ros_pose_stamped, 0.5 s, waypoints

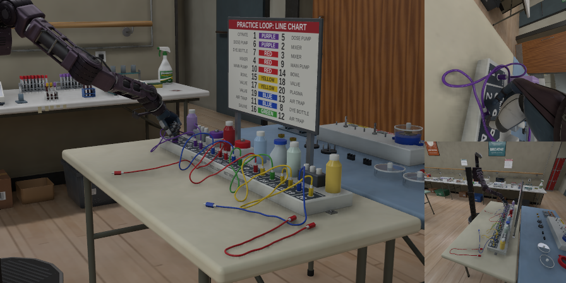R 444 -539 58, 0 -54 -84, 95 26 -17, 13, tips 13 21 104, 13 56 105, 6 37 62, -8 34 56, -18 33 50. Base. Camera -1297 -1733 526, 84 50 -22, 51 -86 0
pose: {position: {x: 0.4435, y: -0.5386, z: 0.0575}, orientation: {x: 0.563, y: 0.777, z: -0.229, w: 0.164}}
gripper: {position: 0.0128}
thumb: {thumb_x: 0.0127, thumb_y: 0.0212, thumb_z: 0.1044}
index: {index_x: 0.0128, index_y: 0.0563, index_z: 0.1051}
middle: {middle_x: 0.0056, middle_y: 0.0369, middle_z: 0.0621}
ring: {ring_x: -0.0082, ring_y: 0.0339, ring_z: 0.0556}
little: {little_x: -0.0181, little_y: 0.0330, little_z: 0.0501}
base: {forward: 0.0000, left: 0.0000, turn_left: 0.000}

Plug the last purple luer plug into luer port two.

pose: {position: {x: 0.4419, y: -0.5359, z: 0.0518}, orientation: {x: 0.583, y: 0.715, z: -0.243, w: 0.301}}
gripper: {position: 0.0122}
thumb: {thumb_x: 0.0133, thumb_y: 0.0215, thumb_z: 0.1044}
index: {index_x: 0.0127, index_y: 0.0565, index_z: 0.1051}
middle: {middle_x: 0.0055, middle_y: 0.0368, middle_z: 0.0622}
ring: {ring_x: -0.0082, ring_y: 0.0340, ring_z: 0.0554}
little: {little_x: -0.0178, little_y: 0.0327, little_z: 0.0499}
base: {forward: -0.0001, left: 0.0000, turn_left: 0.000}
